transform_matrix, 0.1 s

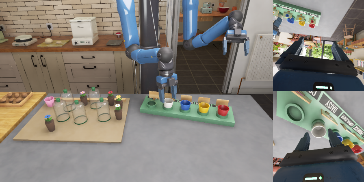R 498 -111 979, 18 4 -98, -17 98 1, 62. L 462 283 1162, 64 -37 -67, 50 87 0, 94. Base. Camera 1232 -470 1487, -84 22 -50, 27 96 -4
right matrix: -0.969 -0.175 0.178 0.498 -0.171 0.985 0.037 -0.111 -0.181 0.006 -0.983 0.979; gripper: 0.062
left matrix: -0.580 0.500 0.643 0.462 0.337 0.866 -0.369 0.283 -0.742 0.003 -0.671 1.162; gripper: 0.094
base: 0.000 0.000 0.000

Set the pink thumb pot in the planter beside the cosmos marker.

right matrix: -0.969 -0.170 0.177 0.492 -0.167 0.985 0.036 -0.125 -0.180 0.006 -0.984 1.007
